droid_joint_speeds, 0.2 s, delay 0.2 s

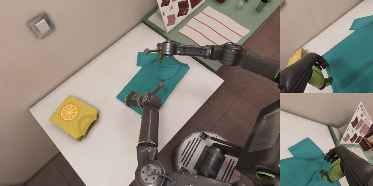R joints 61 20 -56 62 20 -90 81, 645 -238 68, -2 2 -100, 63 -78 -3, 35, tips 15 22 124, 21 72 125, 4 72 125, -13 73 122, -28 74 109. L joints 79 25 -98 84 -134 61 -107, 590 79 62, -2 0 -100, -100 3 2, 35, tips 15 -22 124, 21 -72 125, 4 -72 125, -12 -72 122, -28 -74 109. Torso joints 434. Base. Camera 349 332 942, 27 -32 -91, -82 -57 -4

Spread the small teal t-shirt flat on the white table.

[0.03, -0.05, 0.01, -0.11, 0.00, 0.02, 0.01, 0.64, 0.000, 0.000, 0.000, 0.000, 0.000, 0.000, 0.000, 0.000, 0.000, 0.000, 0.000, 0.000, 0.000, 0.000, 0.000, 0.01, 0.00, 0.00, -0.01, 0.01, 0.00, -0.02, 0.63, 0.000, 0.000, 0.000, 0.000, 0.000, 0.000, 0.000, 0.000, 0.000, 0.000, 0.000, 0.000, 0.000, 0.000, 0.000, 0.000, 0.000, 0.000, 0.00]
